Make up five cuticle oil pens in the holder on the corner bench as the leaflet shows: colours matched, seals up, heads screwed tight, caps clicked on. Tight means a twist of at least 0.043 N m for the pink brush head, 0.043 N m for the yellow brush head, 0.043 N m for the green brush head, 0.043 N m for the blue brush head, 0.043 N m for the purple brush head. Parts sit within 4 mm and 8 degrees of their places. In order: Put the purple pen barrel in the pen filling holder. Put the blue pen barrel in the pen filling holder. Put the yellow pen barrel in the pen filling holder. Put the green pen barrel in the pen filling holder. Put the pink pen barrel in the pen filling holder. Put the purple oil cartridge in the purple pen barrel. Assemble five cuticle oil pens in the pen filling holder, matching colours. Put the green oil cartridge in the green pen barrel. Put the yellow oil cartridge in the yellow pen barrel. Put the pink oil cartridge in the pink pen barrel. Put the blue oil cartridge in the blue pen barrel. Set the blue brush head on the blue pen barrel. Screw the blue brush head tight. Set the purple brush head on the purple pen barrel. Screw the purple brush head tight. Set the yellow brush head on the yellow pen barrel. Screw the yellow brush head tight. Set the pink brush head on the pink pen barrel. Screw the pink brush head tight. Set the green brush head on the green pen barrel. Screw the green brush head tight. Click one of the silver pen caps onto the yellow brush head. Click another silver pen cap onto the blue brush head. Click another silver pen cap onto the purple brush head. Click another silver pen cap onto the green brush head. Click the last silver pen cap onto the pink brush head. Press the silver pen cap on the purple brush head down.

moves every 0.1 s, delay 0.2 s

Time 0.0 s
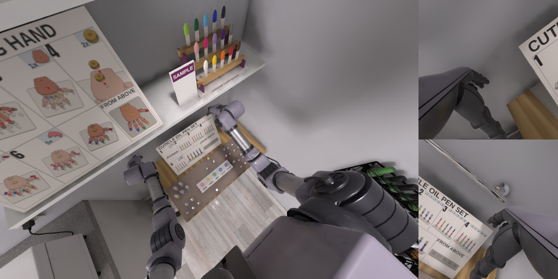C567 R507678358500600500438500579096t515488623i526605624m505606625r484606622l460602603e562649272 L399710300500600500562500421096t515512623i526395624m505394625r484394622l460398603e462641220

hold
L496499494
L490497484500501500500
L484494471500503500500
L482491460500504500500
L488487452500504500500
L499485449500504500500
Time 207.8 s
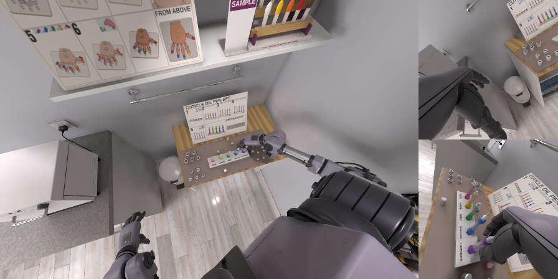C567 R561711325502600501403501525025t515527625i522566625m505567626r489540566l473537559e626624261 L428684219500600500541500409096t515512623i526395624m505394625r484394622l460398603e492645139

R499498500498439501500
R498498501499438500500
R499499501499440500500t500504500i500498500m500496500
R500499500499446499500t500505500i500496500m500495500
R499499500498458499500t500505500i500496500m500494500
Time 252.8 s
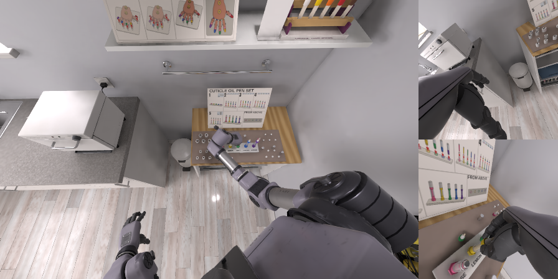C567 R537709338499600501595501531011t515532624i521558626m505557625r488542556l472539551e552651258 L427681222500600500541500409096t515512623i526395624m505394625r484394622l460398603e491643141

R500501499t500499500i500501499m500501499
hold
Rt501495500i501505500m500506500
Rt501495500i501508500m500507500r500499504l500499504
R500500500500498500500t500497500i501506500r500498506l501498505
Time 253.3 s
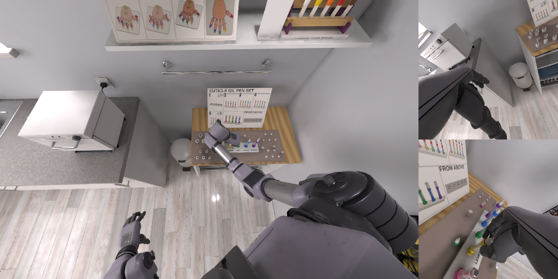C567 R537709338500600500600500503015t514530625i522560626m505559625r488542556l472539551e548649265 L427681222500600500541500409096t515512623i526395624m505394625r484394622l460398603e491643141

R500500500500486500500r500498507l501498505
R500500500500470500500t500502500r500499505l500499504
R500501498500455500500r500500504l500500503
R500501498500444500500t500501500
R500500499500439500500
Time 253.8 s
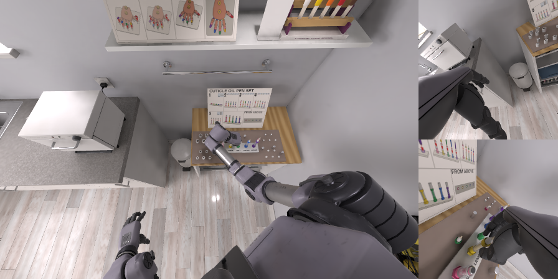C567 R537709338500600500597500524025t515526625i522567626m505566625r489540564l473537557e551650260 L427681222500600500541500409096t515512623i526395624m505394625r484394622l460398603e491643141

R501499500501437500500l500500501
R501499500501439501500
R501499499501438501500
R500499500501438501500
R500499500500439501500
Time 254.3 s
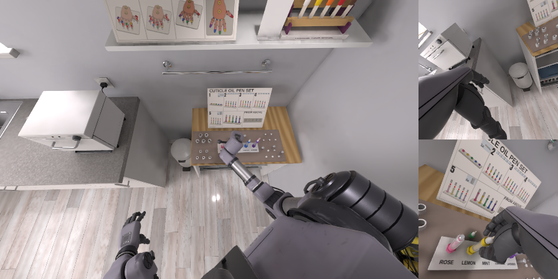C567 R537709337501600499526501597024t515527625i522567626m505566625r489540566l473537559e571651244 L427681222500600500541500409096t515512623i526395624m505394625r484394622l460398603e491643141

R501499500500439501500
R501499500500441502500
R500499500499441502500
R500498501499442501500
R500498501499441501500
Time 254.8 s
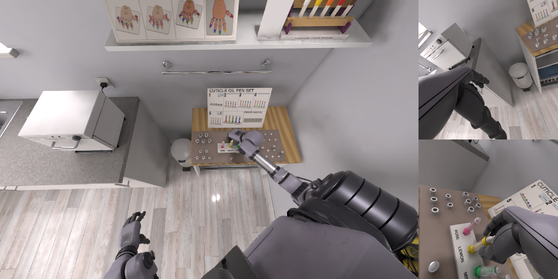C567 R537710337502600500425501566024t515527625i522567626m505566625r489540566l473537560e597644255 L427681222500600500541500409096t515512623i526395624m505394625r484394622l460398603e491643141

R500498501499440501500
R499498501498439501500
R499498501498438501500t500502500i500498500
R499498501498444501500t500505500i500495500m500496500
R499498500498453500500t500506500i499494500
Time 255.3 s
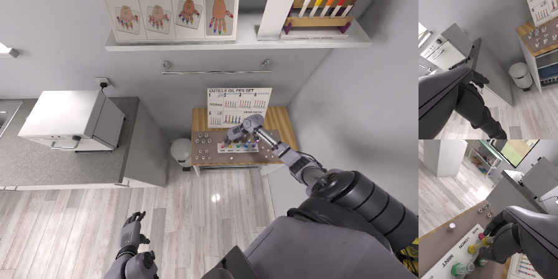C567 R538709337501600501406502465024t515527625i522567626m505566625r489540566l473537560e593639279 L427681222500600500541500409096t515512623i526395624m505394625r484394622l460398603e491643142

R499499499499470499500t500506500i499494500m500495501
Rt500505499i499494499m500495500
R501500500499497499500t500500499i500498500m500495500
Rt500502499i500497499m500499499
Rt501509498i500495499m500498499r500500499l500500499
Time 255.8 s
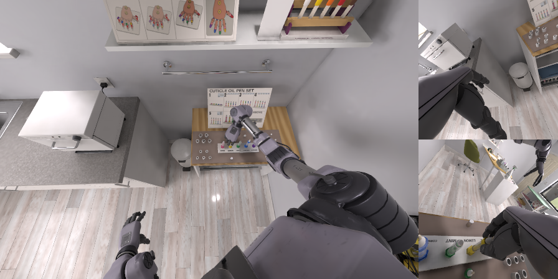C567 R537709337499600500449500414013t515533625i522560626m505561626r489540566l473537560e574640288 L427681222500600500541500409096t515512623i526395624m505394625r484394622l460398603e491643142

Rt502515496i499493498m500496498r500500497l500500497
Rm500495498
R500499500r500500497l500500497
R500499500500502500500i499492497m500494497r500500497l500500498
R500500500500507500500l500500498
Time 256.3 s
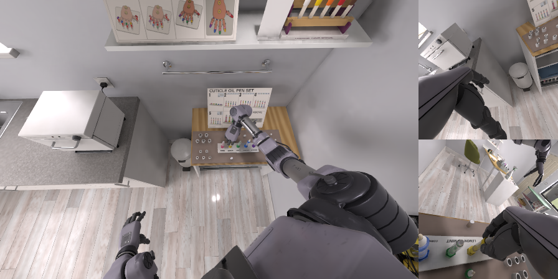C567 R537709338500600500450500414011t515534624i522560626m505560625r489540564l473537557e573640289 L427681222500600500541500409096t515512623i526395624m505394625r484394622l460398603e491643141

R500500500500518500500t501513496r500500497l500500498
R500500500500531500500l500501498
R501501499501545500500t501514495i499492497r500501497l500501498
R500501499501555500500t502516495i499491497m500493498l500501498
R500501498500561501500r500501498
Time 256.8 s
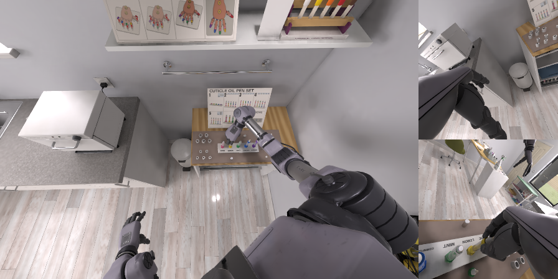C567 R537709338501600500429500429011t514534624i522559626m505560625r489540559l473538554e581640286 L427681222500600500541500409096t515512623i526395624m505394625r484394622l460398603e491643141

R499500499500562502500m500493497r500501498l500501499
R500500499501561501500l500501499
R499500499501558501500
R498500499502559501500
R499500499502559500500
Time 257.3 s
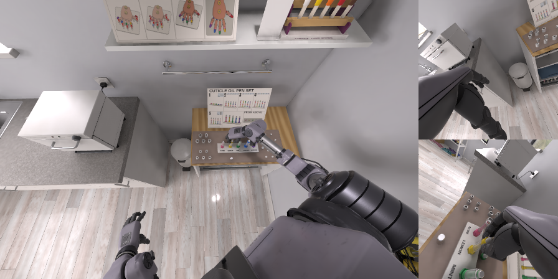C567 R538709337501600499404502527010t514534624i522559626m505559625r488542556l472539552e601640267 L427681222500600500541500409096t515512623i526395624m505394625r484394622l460398603e491643141

R499500499501560500500
R498500500501561500500
R498500501501561499500
R499500501501563498500
R499500501501563498500
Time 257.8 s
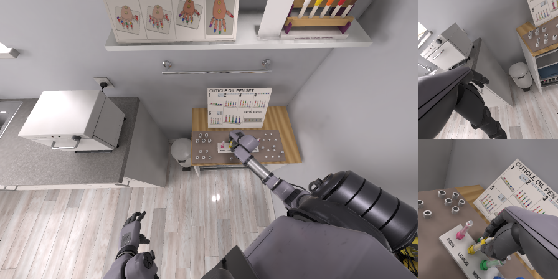C567 R537709337499600498478501598010t514534624i521559626m505559625r488542556l472539551e585649245 L427681222500600500541500409096t515512623i526395624m505394625r484394622l460398603e491643142

R499500500501561498500
R500500500500553499500t505517495r500501500l500501500
R500500500500539499500
R500500499500524499500
R500500499
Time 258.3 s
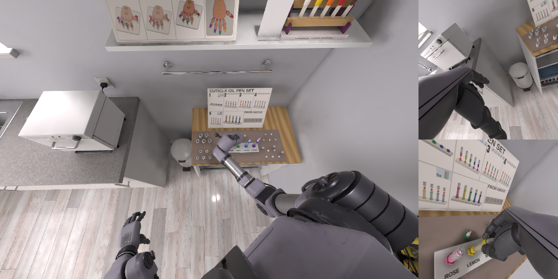C567 R537709338499600500575501566010t512534624i521557625m505561625r488542556l472540551e559652250 L427681222500600500541500409096t515512623i526395624m505394625r484394622l460398603e491643142

R501500499499502499500t503513495i500497499m500490496
Rt503515495i500496499m500489496
hold
Rt502512496i500497499m500491497
R500500499500499500500t501505499i500499500m500497499
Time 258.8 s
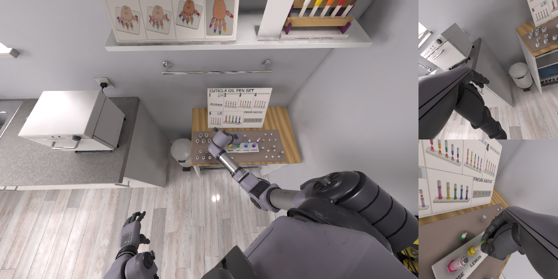C567 R537709338500600500587500549008t515536624i521555625m505562626r488543556l472540551e555651254 L427681222500600500541500409096t515512623i526395624m505394625r484394622l460398603e491643141

R500500499500498500500t500499500i500501500m500500499
Rm500501500
Ri500501500
Rt501500500i500501500m500501500
Rt500498500i500503500m500503500
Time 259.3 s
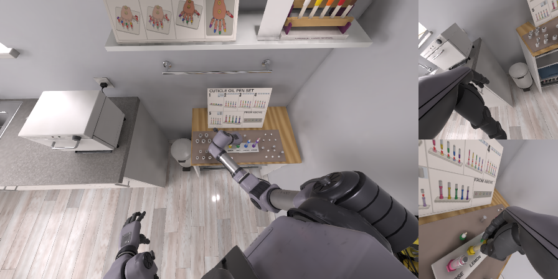C567 R537709338500600500586500550012t515533625i521556625m505563626r488543556l472540551e555651254 L427681222500600500541500409096t515512623i526395624m505394625r484394622l460398603e491643141

Rt500493500i501508500m500507499r500499502l500499502
Ri501509500m500505499r500498506l501498505
R500495500m500502500r500497507l501498506
R500485500500501500500m500498500r500498506l500499505
R501475501r500500504l500499503
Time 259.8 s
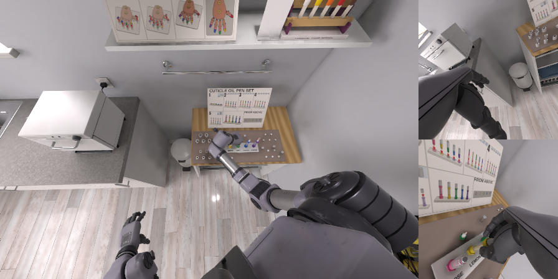C567 R537709338500600500587500550025t515527625i522565625m505569625r488541560l473539555e555651254 L427681222500600500541500409096t515512623i526395624m505394625r484394622l460398603e491643141

R503467502500499500500r500500503
R511471505500494500500l500500501
R524482512500487500500l500500501
R535493517500482500500
R540500520500480500500
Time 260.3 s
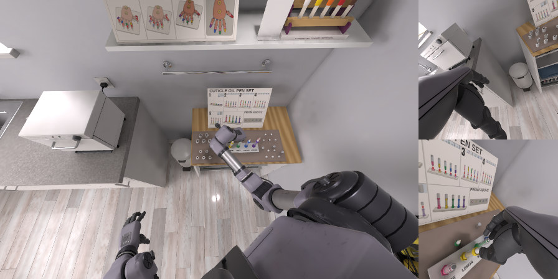C567 R540696339500600500584500555025t515526625i522567625m505567625r489540566l473538559e558652253 L427681222500600500541500409096t515512623i526395624m505394625r484394622l460398603e491643141

R539505520500480500500
R539508519500480500500
R539510516500481500500
R540513512500481500500
R540515509500481500500
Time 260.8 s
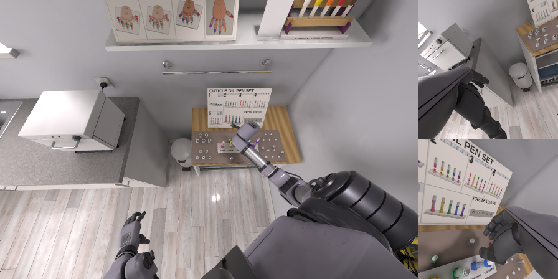C567 R560697349500600500559500581025t515526625i522567625m505567625r489540566l473537559e585648258 L427681222500600500541500409096t515512623i526395624m505394625r484394622l460398603e491643141

R541517506501480500500
R539519502501481501500
R538523499500481501500
R535525498500481500500
R530528497501482500500
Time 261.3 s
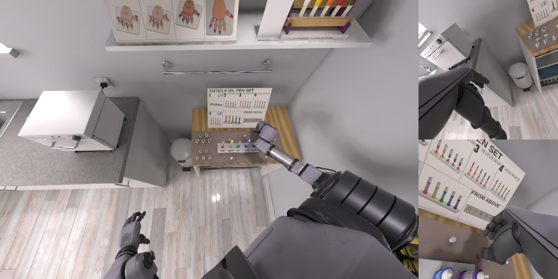C567 R581706353500600500527500596025t515526625i522567625m505567625r489540566l473538559e612635260 L427681222500600500541500409096t515512623i526395624m505394625r484394622l460398603e491643141

R523528497501484500500
R512523497500489501500
R505516498500493501500
hold
hold
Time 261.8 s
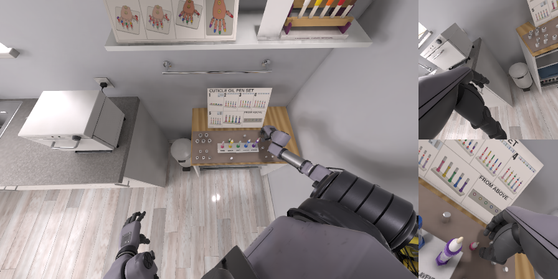C567 R593719352500600500499500600025t515526625i522567625m505567625r489540566l473538559e618630261 L427681222500600500541500409096t515512623i526395624m505394625r484394622l460398603e491643141

R500500501
hold
hold
R497508500
R495516501
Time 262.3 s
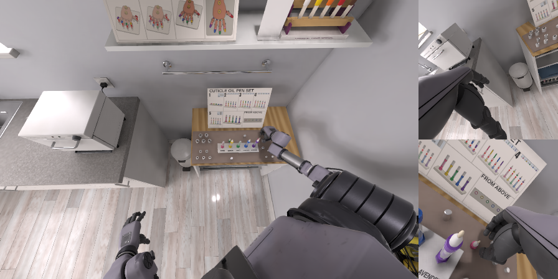C567 R593720351500600500498500600025t515526625i522567625m505567625r489540566l473538559e617631260 L427681222500600500541500409096t515512623i526395624m505394625r484394622l460398603e491643141

R494521502
R496522502t500502500i500499500m500498500
R497520501t500506500i500496500m500495500
R498516500m500495500
R500509500500499499500t500505500i500496500m500495500
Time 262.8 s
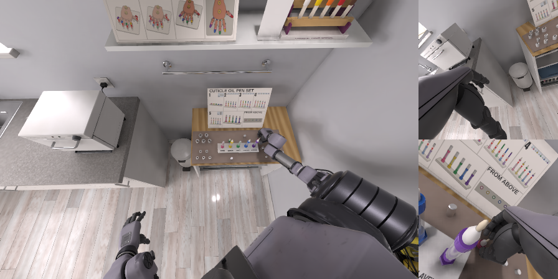C567 R591730352499600500498500600024t515527625i522566625m505566625r489540566l473538559e609637261 L427681222500600500541500409096t515512623i526395624m505394625r484394622l460398603e491643142

Rt500505500i500496500m500495500
R501500500500499500500t500505500i500496500m500495500
R501500500500499500500t500500499i500496500m500500499
Rt501504499i500499500m500498499
Rt501510497i500497499m500495498r500500498l500500498
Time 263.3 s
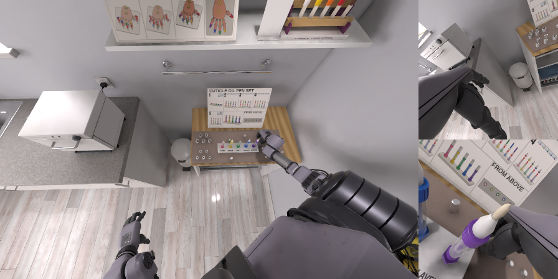C567 R591733352500600500496500600012t515533625i522561625m505560626r489540566l473538559e605639262 L427681222500600500541500409096t515512623i526395624m505394625r484394622l460398603e491643141

Rt502515496i500496498m500493498r500500497
Rt501512497m500494498l500500497
R499498500500499500500r500500497
R499489501500496500500r500500497l500500498
R496480501500490500500l500500498
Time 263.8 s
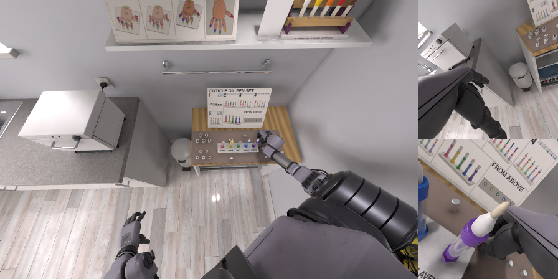C567 R591733352500600500496500600011t515535625i522561625m505560626r489540563l473538557e605639262 L427681222500600500541500409096t515512623i526395624m505394625r484394622l460398603e491643141

R487472504500478500500r500500497l500500498
R475470507500466500500
R465471509500460500500t500512496i500494498m500493497r500501497l500501498
R461475509499458500500t501513495l500501498
R457476508499456501500t501515495i499493498m500492496l500501498
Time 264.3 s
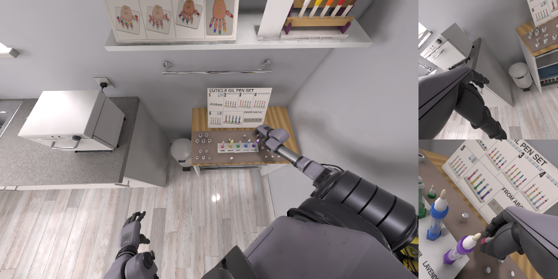C567 R584721354501600500459500591011t515535625i522561625m505560626r489540559l473538554e614632264 L427681222500600500541500409096t515512623i526395624m505394625r484394622l460398603e491643141

R453476506499454501500r500501499
R450476501499452501500l500501499
R448478495499451501500r500501499
R450481488499452501500
R452483482499452501500
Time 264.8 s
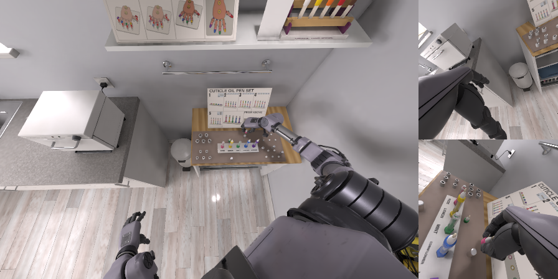C567 R560709356501600501406501533010t515535624i522560625m505560625r488542556l472539552e612628280 L427681222500600500541500409096t515512623i526395624m505394625r484394622l460398603e491643142

R453485476499451500500
R455488473499452500500
R455493472499453500500
R459498474499457499500
R466503479499464499500
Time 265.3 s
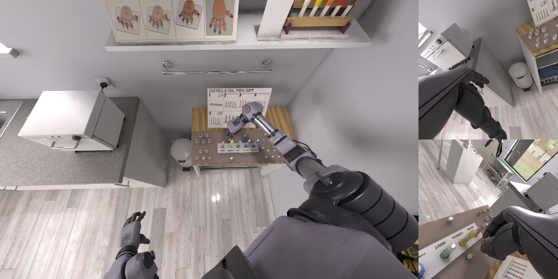C567 R536701345499600501414500448010t515535624i522560625m505560625r488542556l472539551e590636288 L427681222500600500541500409096t515512623i526395624m505394625r484394622l460398603e491643142

R477509488499474499500
R488509494499483499500
R495505497
hold
hold
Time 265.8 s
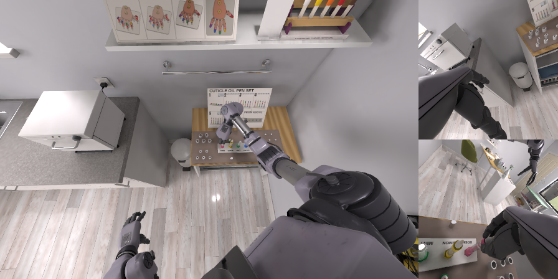C567 R523704337499600500450500413010t515535624i522560625m505560625r488542556l472539551e564641289 L427681222500600500541500409096t515512623i526395624m505394625r484394622l460398603e491643142

hold
R500500501
R501502501
R502504500
R501505500
R500506500
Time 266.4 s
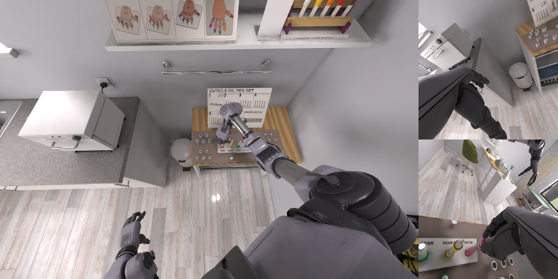C567 R524704337500600500450500414010t515535624i522560625m505560625r488542556l472539551e563641289 L427681222500600500541500409096t515512623i526395624m505394625r484394622l460398603e491643141

R500505500
R500506500
R500506500
R500504500
R500500500
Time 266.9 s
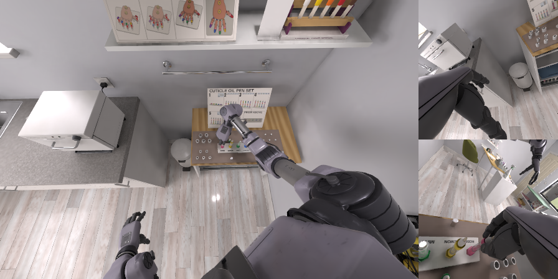C567 R524707337500600500450500414010t515535624i522560625m505560625r488542556l472539551e562641289 L427681222500600500541500409096t515512623i526395624m505394625r484394622l460398603e491643141

hold
hold
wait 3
R500500500500502500500
R499500499500516500500
R499501499500532500500
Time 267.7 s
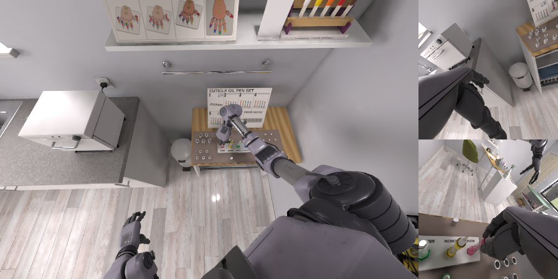C567 R524708337500600500450500414010t515535624i522560625m505559625r488542556l472539551e562641289 L427681222500600500541500409096t515512623i526395624m505394625r484394622l460398603e491643141

R501501499500546500500
R500501499500555500500
R500501498500561501500
R500501498501562501500
R499501499501561501500
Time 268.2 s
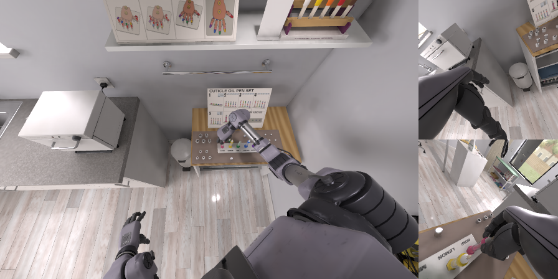C567 R523708337501600500409501459010t515535624i522560625m505559625r488542556l472539551e579643280 L427681222500600500541500409096t515512623i526395624m505394625r484394622l460398603e491643141

R499501499501562501500
R499501499501562501500
R499501499501562500500t502516495i499492497r500501500l500501499
R499501500501562499500
R499501500501562499500
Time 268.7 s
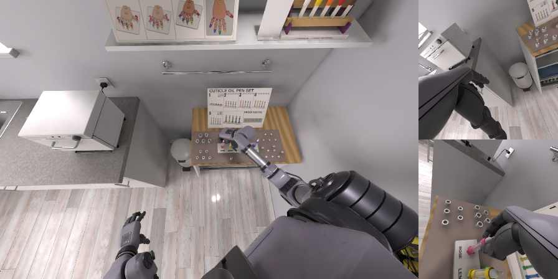C567 R523708337500600499424501565010t515535624i522560625m505559625r488542556l472539551e584649254 L427681222500600500541500409096t515512623i526395624m505394625r484394622l460398603e491643141

R499501500502562499500
R499501500501562499500
R498501500501562499500
R499501501500562498500
R499501501500563498500
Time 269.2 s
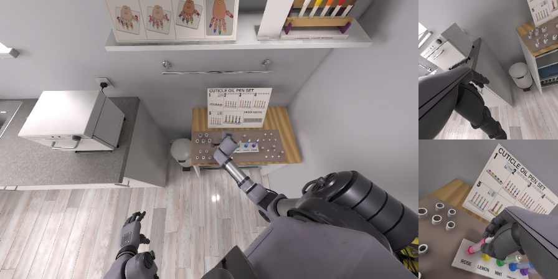C567 R523708337499600499525501597010t515534624i522560625m505559625r488543556l472540551e559652243 L427681222500600500541500409096t515512623i526395624m505394625r484394622l460398603e491643142

R500501500500560499500t501512496i500495498m500494498
R500501500499552499500t500504499i500498500m500498500
R501501500499542499500t500499500i500501500m500501500
R500500499499525499500
R500501499499510499500i500501500
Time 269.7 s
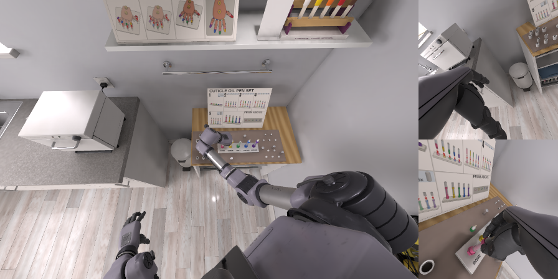C567 R523708338499600501597501525011t514534624i522560625m505560625r488543556l472540550e540648261 L427681222500600500541500409096t515512623i526395624m505394625r484394622l460398603e491643141

Rt501500500i500501500m500501500
Rt500497500i500503500m500503500
Rt500493500i501507500m500506500r500499503l500499502
Rr500499505l501498505
R500499500500493500500t501497500i500503501m500503500r500499505l501498506
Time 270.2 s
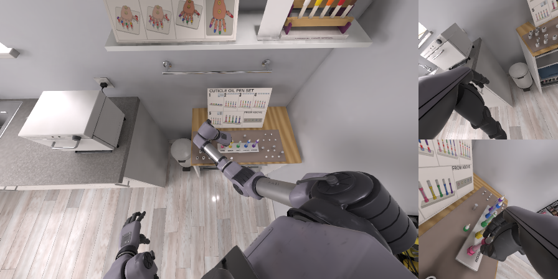C567 R523708337500600500600500503015t515532625i522562625m505562625r488543556l472540550e537646267 L427681222500600500541500409096t515512623i526395624m505394625r484394622l460398603e491643141

R500500500500478500500r500499505l500498505
R500501499500462500500i500498500r500499505l500499504
R500501498500449500500t500501500r500499504
R500500498500442500500i500499500
R501500499501438500500l500500501
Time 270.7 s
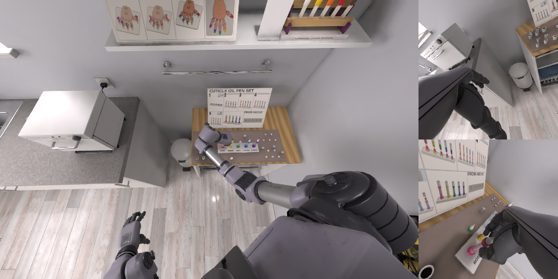C567 R523708338500600500595500533026t515526625i522567626m505567625r489541563l473537558e540648260 L427681222500600500541500409096t515512623i526395624m505394625r484394622l460398603e491643141

R501499500501437501500
R500499500501437501500
R500499500501438501500
R501499500500440501500
R501499500500438501500
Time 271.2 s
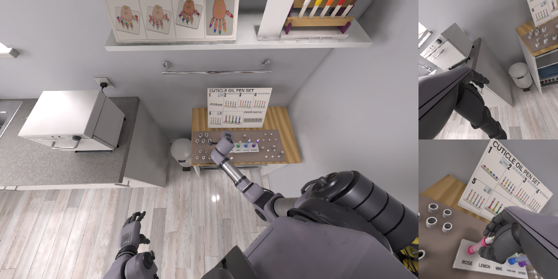C567 R523709337501600499514501599024t515527625i522566626m505567625r489540566l473537559e561652243 L427681222500600500541500409096t515512623i526395624m505394625r484394622l460398603e491643141

R501499500500438501500
R500499500500437502500
R500498501499439502500
R500498501499438501500
R500498501499439501500
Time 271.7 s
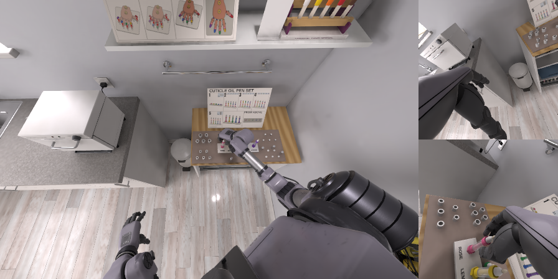C567 R523709337502600500418501557024t515527625i522566626m505567625r489540566l473537559e584649256 L427681222500600500541500409096t515512623i526395624m505394625r484394622l460398603e491643141

R499498501498437501500
R499498501498437501500
R499498501498442501500t500504500i500496500m500497500
R499499500498450500500t500506500i499494500m500495500
R499499500499465500500i499494500m500495500
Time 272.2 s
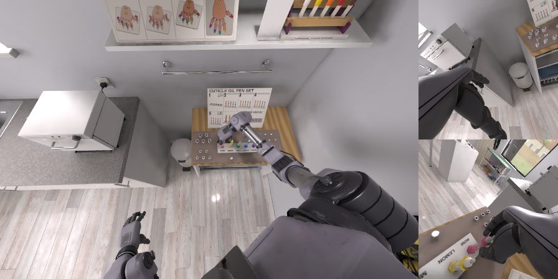C567 R524709337501600501413501451024t515527625i522566626m505567625r489540566l473537559e577643281 L427681222500600500541500409096t515512623i526395624m505394625r484394622l460398603e491643142

R499499499499482499500t500505500i499493500m500495500
R500499499499495499500t500501500i499493500m500495500
Ri500499499m500495500
Rt501507498i500496498m500499499
Rt501514496i500495498m500498498r500500498l500501498
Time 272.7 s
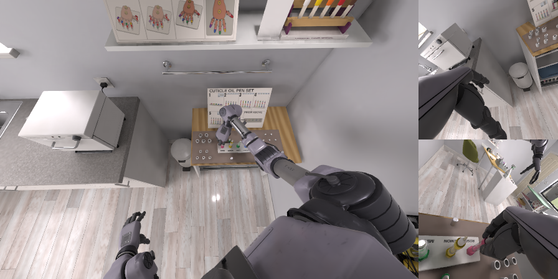C567 R523708337500600500450500413013t515532625i521559627m505560626r489540566l473537559e562641289 L427681222500600500541500409096t515512623i526395624m505394625r484394622l460398603e491643141

Rt501516495i499493498m500497497r500500497l500500497
R500500500500502500500t501513496m500495498
R500500500500504500500i499492497r500500497l500500498
R501500500500515500500m500493497r500500497l500500498
R501500500500528500500t502512496l500500498
